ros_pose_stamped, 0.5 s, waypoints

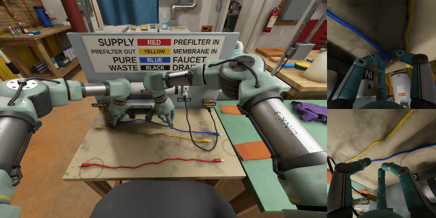R 542 -30 62, 4 -28 -96, 97 23 -3, 19, tips 0 -36 146, 7 4 146, -7 4 147. L 598 262 19, 12 35 -93, -99 3 -11, 19, tips 0 35 146, 7 -4 147, -8 -4 147. Base. Head 0 41. Camera 112 1 527, 75 0 -66, 0 -100 0
right_pose: {position: {x: 0.5425, y: -0.0304, z: 0.0620}, orientation: {x: 0.614, y: 0.776, z: -0.098, w: 0.102}}
right_gripper: {position: 0.0192}
right_thumb: {thumb_x: 0.0000, thumb_y: -0.0358, thumb_z: 0.1463}
right_index: {index_x: 0.0075, index_y: 0.0042, index_z: 0.1464}
right_middle: {middle_x: -0.0073, middle_y: 0.0042, middle_z: 0.1467}
left_pose: {position: {x: 0.5980, y: 0.2621, z: 0.0194}, orientation: {x: -0.692, y: 0.697, z: 0.084, w: 0.167}}
left_gripper: {position: 0.0189}
left_thumb: {thumb_x: 0.0000, thumb_y: 0.0353, thumb_z: 0.1462}
left_index: {index_x: 0.0071, index_y: -0.0041, index_z: 0.1470}
left_middle: {middle_x: -0.0078, middle_y: -0.0044, middle_z: 0.1467}
base: {forward: 0.0000, left: 0.0000, turn_left: 0.000}
head: {pan: -0.001, tilt: 0.720}

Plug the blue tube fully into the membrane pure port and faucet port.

right_pose: {position: {x: 0.5423, y: -0.0302, z: 0.0621}, orientation: {x: 0.614, y: 0.776, z: -0.098, w: 0.102}}
right_gripper: {position: 0.0184}
right_thumb: {thumb_x: 0.0000, thumb_y: -0.0361, thumb_z: 0.1460}
right_index: {index_x: 0.0073, index_y: 0.0036, index_z: 0.1460}
right_middle: {middle_x: -0.0066, middle_y: 0.0041, middle_z: 0.1464}
left_pose: {position: {x: 0.5812, y: 0.2598, z: 0.0166}, orientation: {x: -0.649, y: 0.748, z: 0.099, w: 0.097}}
left_gripper: {position: 0.0187}
left_thumb: {thumb_x: 0.0000, thumb_y: 0.0357, thumb_z: 0.1465}
left_index: {index_x: 0.0067, index_y: -0.0041, index_z: 0.1468}
left_middle: {middle_x: -0.0070, middle_y: -0.0043, middle_z: 0.1463}
head: {pan: 0.000, tilt: 0.720}
